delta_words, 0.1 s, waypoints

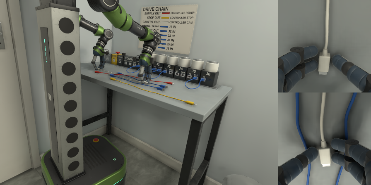R 49 225 888, 4 100 -2, 49 0 87, 18, tips 0 -18 145, 12 17 146, -12 17 147. L -274 225 1161, -3 100 3, -53 0 -85, 19, tips 0 19 146, 12 -18 147, -12 -16 147. Base. Camera 1062, 3 32 95, 100 -8 0

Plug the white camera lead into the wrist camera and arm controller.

R down 1 tipaway 0 close 9t500504500i500497500m500495500 L left 1 down 2 away 1 tipaway 0 close 19t500496500i500504500m500505500 B500500500
